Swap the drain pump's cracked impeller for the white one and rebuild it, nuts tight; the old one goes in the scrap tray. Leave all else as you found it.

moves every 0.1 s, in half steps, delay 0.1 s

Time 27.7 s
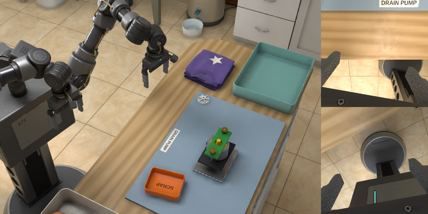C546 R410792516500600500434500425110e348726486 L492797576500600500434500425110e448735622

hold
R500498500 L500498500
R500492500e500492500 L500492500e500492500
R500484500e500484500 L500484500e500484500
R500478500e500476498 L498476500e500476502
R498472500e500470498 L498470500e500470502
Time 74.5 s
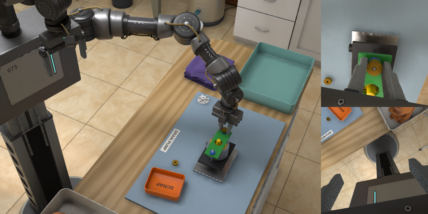C546 R427705490500600500427500431110e363638465 L561824527500600500582500442024e521725564

L499498498500406500500
L499498498500384500500
L499498498500380500500
L499498498500380500500
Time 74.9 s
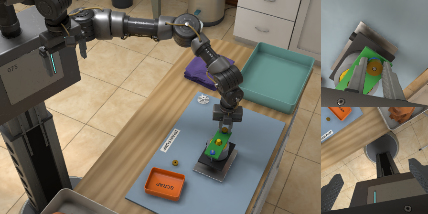C546 R427705490500600500427500431110e363638465 L561824527500600500599500512024e521728565

L499498498500382500500
L499498498500382500500
L499498498500380500500
L499498498500380500500
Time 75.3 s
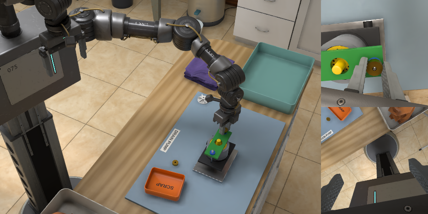C546 R427705490500600500427500431110e363638465 L561823527500600500565500576024e521731566

L499498498500382500500e499504502
L499498498500382500500e500496500
L499498498500384500500
L499498498500382500500e500496500
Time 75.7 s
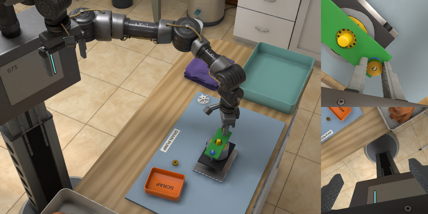C546 R427705490500600500427500431110e363638465 L561823527500600500477500597024e520734566

L499498498500382500500
L499498498500382500500e500498500
L499498498500380500500e500498500
L499498498500382500500
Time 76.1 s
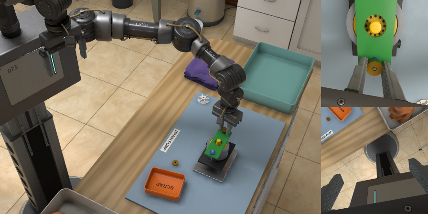C546 R427705490500600500427500431110e363638465 L561823526500600500417500556024e520733567

L499498498500384500500e501500498
L499498498500382500500e499496498
L499498498500380500500e499496498
L499498498500382500500e498496501
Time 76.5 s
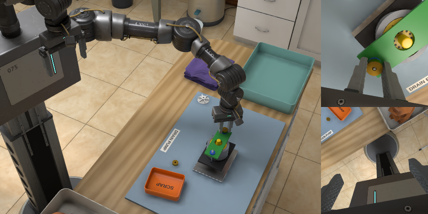C546 R427705490500600500427500431110e363638465 L561823526500600500403500476024e520733566

L499498498500382500500
L499498498500382500500e498502501
L499498498500382500500
L499498498500382500500e498504501
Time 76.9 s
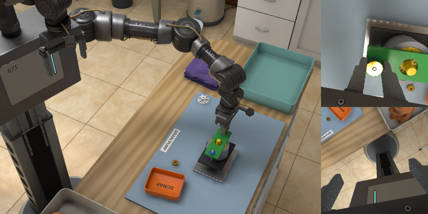C546 R427705490500600500427500431110e363638465 L561823526500600500454500411024e520733566

L499498498500390500500
L499498498500430500500
L499498498500472500500
hold
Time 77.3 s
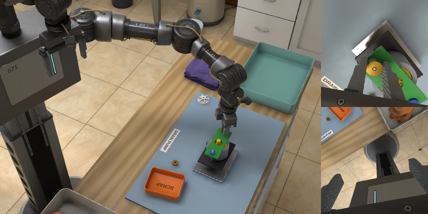C546 R427705490500600500427500431110e363638465 L561823527500600500515500401024e520735566

hold
L499498498500550500510
L499498498500598500508
L499498498500620500500
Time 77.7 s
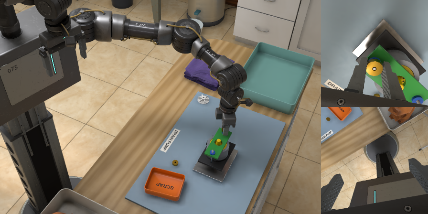C546 R427705490500600500427500431110e363638465 L561823527500600500494500400024e520735566

L499498498500620500500e499480498
L498500501500620500500
L499500503500618500500
L501500502500620500500e500478494
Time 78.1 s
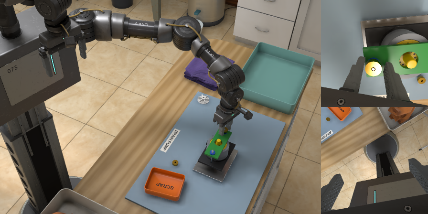C546 R427705489500600500427500431110e363638465 L561823526500600500420500440032e521731566

L500500500500620500500
L499498498500620500500
L498500501500618500500
L500498500500618500500
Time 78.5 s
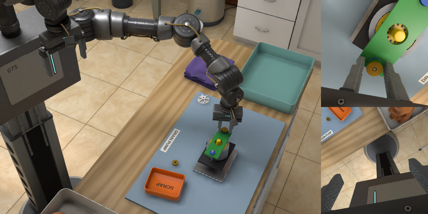C546 R427705489500600500427500431110e363638465 L561823526500600500402500521032e521727565

L500498500499620498500e501496502
Re499502503 L500498500499622498500e501504504
L499502503500620500500
L501500502500618500500e502498499
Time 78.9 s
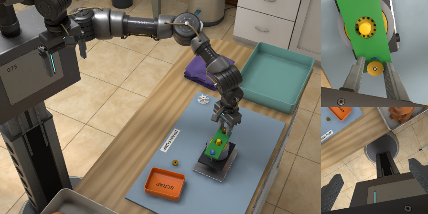C546 R427705489500600500427500431110e363638464 L561823526500600500452500588032e521726565

L499498498500620500500e502502499
L498500501500620500500e501506502
L498500501500618500500
L500498500499618498500e500500500
